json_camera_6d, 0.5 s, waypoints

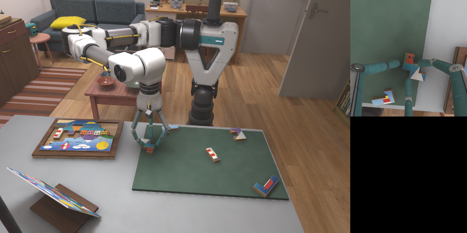R -87 85 853, -4 81 58, -89 -29 35, 44, tips 0 -29 199, 25 14 199, -25 14 199. Base. Camera 615, 4 -82 -58
{"arm": {"position": [-0.087, 0.085, 0.853], "rotation": [-0.452, 0.501, -0.738, -0.891, -0.294, 0.346], "gripper": 0.044, "thumb": [0.000, -0.029, 0.199], "index": [0.025, 0.014, 0.199], "middle": [-0.025, 0.014, 0.199]}, "base": [0.000, 0.000, 0.000]}

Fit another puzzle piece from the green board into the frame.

{"arm": {"position": [-0.083, 0.107, 0.867], "rotation": [-0.477, 0.491, -0.729, -0.878, -0.306, 0.368], "gripper": 0.044, "thumb": [0.000, -0.029, 0.199], "index": [0.025, 0.014, 0.199], "middle": [-0.024, 0.014, 0.199]}, "base": [0.000, 0.000, 0.000]}
